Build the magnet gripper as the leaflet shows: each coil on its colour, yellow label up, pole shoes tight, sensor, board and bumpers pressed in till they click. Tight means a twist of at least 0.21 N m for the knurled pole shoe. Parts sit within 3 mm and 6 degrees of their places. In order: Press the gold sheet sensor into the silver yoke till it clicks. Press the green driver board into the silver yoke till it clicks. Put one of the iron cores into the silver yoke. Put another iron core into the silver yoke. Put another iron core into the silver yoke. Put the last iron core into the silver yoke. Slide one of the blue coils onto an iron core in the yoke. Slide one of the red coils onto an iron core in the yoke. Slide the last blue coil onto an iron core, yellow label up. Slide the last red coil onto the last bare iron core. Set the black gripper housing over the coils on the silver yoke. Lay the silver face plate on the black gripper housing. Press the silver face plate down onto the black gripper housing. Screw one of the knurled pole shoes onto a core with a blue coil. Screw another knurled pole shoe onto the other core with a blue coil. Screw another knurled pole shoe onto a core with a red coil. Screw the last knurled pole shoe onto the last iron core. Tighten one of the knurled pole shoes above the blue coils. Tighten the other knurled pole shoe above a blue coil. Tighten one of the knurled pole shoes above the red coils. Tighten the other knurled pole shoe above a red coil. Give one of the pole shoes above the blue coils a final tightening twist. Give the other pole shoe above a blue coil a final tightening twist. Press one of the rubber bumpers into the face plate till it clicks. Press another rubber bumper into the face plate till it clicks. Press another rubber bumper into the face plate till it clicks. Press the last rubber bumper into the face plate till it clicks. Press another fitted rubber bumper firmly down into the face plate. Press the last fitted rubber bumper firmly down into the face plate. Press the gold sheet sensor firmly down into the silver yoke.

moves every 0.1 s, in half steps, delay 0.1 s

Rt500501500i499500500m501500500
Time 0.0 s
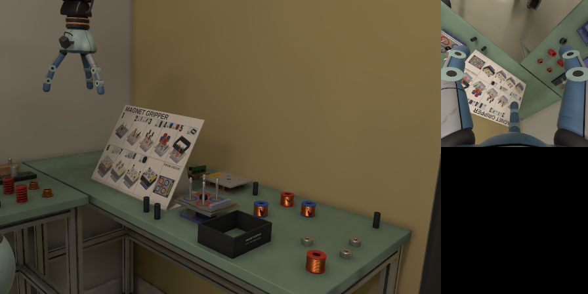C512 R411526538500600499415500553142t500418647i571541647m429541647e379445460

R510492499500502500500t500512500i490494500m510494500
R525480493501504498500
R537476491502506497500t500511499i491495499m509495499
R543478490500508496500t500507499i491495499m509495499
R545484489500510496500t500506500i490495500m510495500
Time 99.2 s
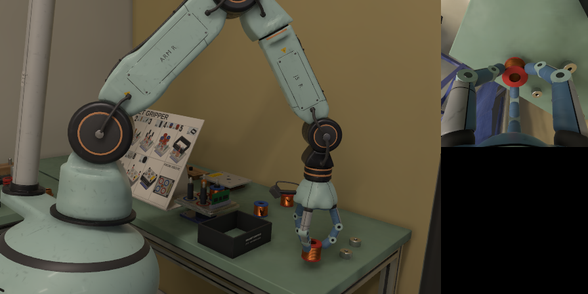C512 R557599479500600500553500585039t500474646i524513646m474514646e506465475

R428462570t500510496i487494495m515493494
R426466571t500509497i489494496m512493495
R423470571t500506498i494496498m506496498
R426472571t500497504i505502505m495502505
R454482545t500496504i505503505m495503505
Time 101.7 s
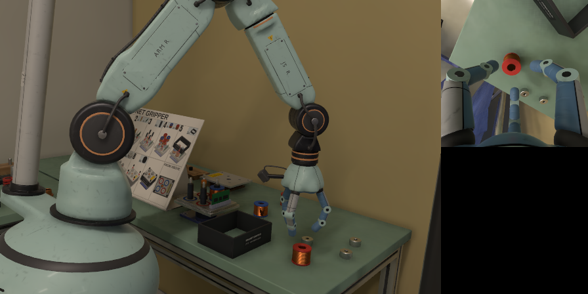C512 R555595483500600500553500585058t500463646i532518647m468519646e502463477

R508512493500500500500
hold
hold
R499510502
R498522503
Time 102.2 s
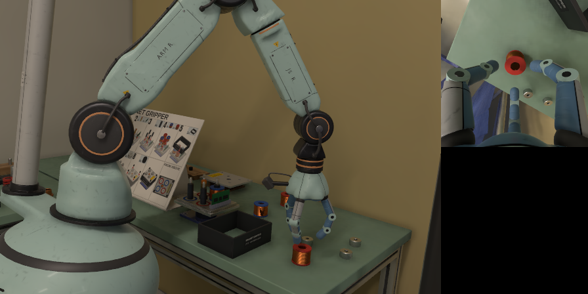C512 R556599482500600500553500585058t500463646i532518647m468519646e506466476

R498532503
R499538502
R500532500
R500522500
hold
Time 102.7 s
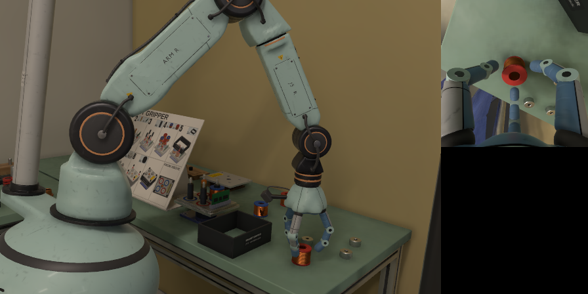C512 R556607482500600500553500585058t500463646i532518647m468519646e510470478

hold
R500500500
hold
Rt500505500i496498500m504498500
hold
Ri496497500m504498500
Rt500505500i496497500m504498500
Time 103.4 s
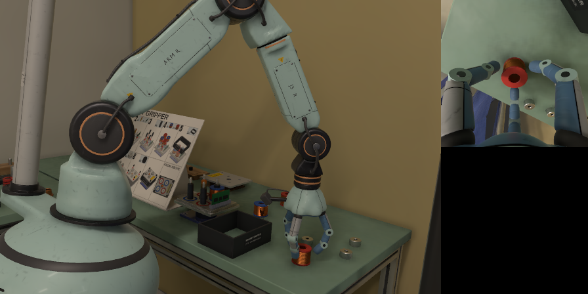C512 R556607482500600500553500585051t500467646i529517647m471517646e511470478

Ri496497500m504498500
Rt500505500i496498500m504498500
Rt500505500i496498500m504497500
Ri496498500m499500500
Rt500501500i498499500m501499500
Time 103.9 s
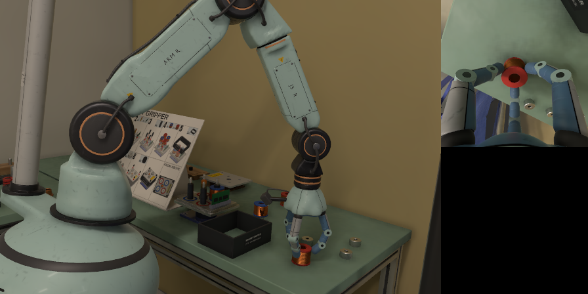C512 R556607482500600500553500585041t500473647i524514647m474516647e511470478

Rt500505498i493496497m507496497
Rt500508497i490494496m512493496
hold
R500496500m510494496
R500480500i491495496
R500460500
R499440502
R495426504
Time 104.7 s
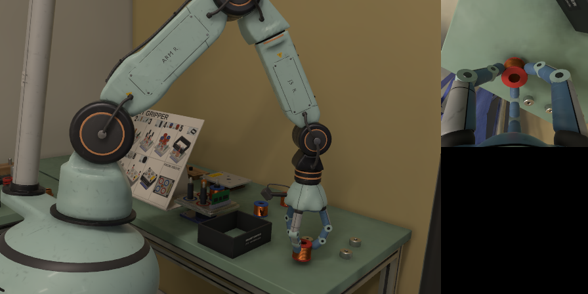C512 R556603482500600500553500585039t500473647i523513646m475515646e509468477

R487416511t500509497i489494496m512493496
R477412521t500510496i487493495m513492495
R460422535500500500500t500511496
R445438549
R433460561i487493494m514492494
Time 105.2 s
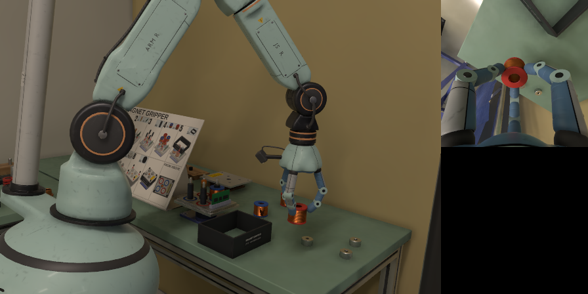C512 R549580488501600500553500585038t500473646i523513646m475515646e487454476

R429480565
R427492569
R427498569
R424500570
R423500567
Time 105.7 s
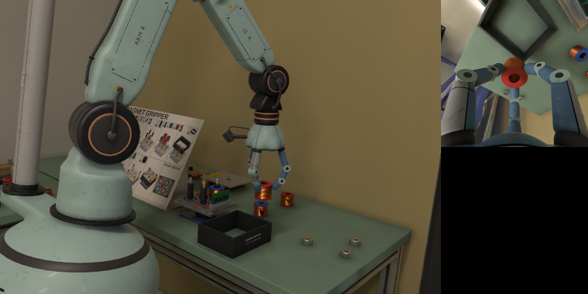C512 R529576506501600499553500585038t500473646i523513646m475515646e475450478

R425500568
R424500570
R424500570
R425500568
R425500568
